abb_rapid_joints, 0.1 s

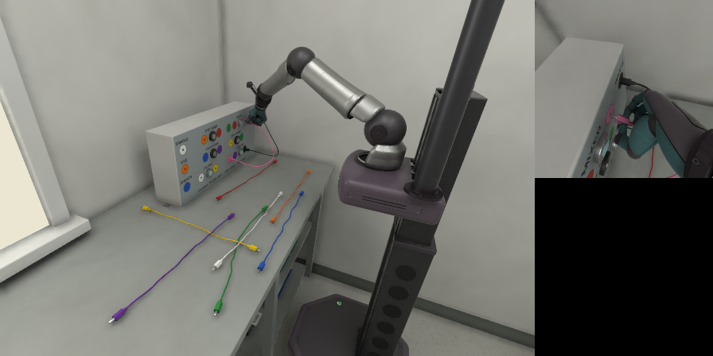R joints 16 63 -32 58 33 31 62, 709 -378 1057, 56 22 -80, -5 -95 -30, 3, tips 18 34 105, 18 58 107, 7 46 63, -10 44 56, -22 42 51. Torso joints 817. Base. Camera 74 862 1455, 34 -82 -45, -92 -40 4
MoveAbsJ [15.6,62.9,-32.3,58.5,33.2,31.1,61.9], vmax, fine, tool0;
g_MoveTo 2.6;
Set_thumb [18.4,34.4,105.4];
Set_index [18.5,58.3,107.1];
Set_middle [6.6,45.7,62.5];
Set_ring [-10.4,43.6,55.9];
Set_little [-21.8,41.8,50.9];
Set_torso [817.4];
Set_base [0.0,0.0,0.0];

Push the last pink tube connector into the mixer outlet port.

MoveAbsJ [15.5,63.8,-32.8,56.8,33.0,31.9,62.9], vmax, fine, tool0;
g_MoveTo 0.0;
Set_thumb [19.7,46.4,98.4];
Set_index [20.4,46.2,100.8];
Set_middle [6.6,45.6,62.1];
Set_ring [-10.5,43.8,55.8];
Set_little [-21.3,41.7,51.0];
Set_base [0.2,0.0,0.0];
